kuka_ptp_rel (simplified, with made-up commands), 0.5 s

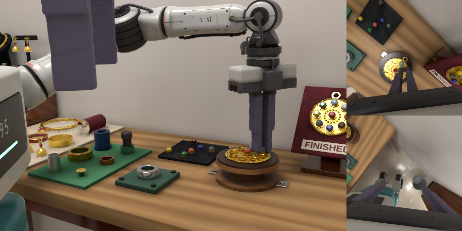R joints 161 37 -112 89 -35 115 -127, 309 -208 303, 0 0 -100, 0 -100 0, 128. L joints 120 28 -118 63 -61 91 -44, 570 244 71, 1 0 -100, 96 29 1, 12. Torso joints 213. Base. Camera 357 -511 331, 4 97 -24, 100 -5 -3

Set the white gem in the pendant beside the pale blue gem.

R: PTP_REL {A1 0.06, A2 0.04, A3 0.01, A4 0.05, A5 0.03, A6 0.02, A7 0.03}
L: PTP_REL {A1 0.11, A2 -0.02, A3 -0.04, A4 0.19, A5 -0.08, A6 -0.03, A7 0.23}
L: GRIP(27.0)
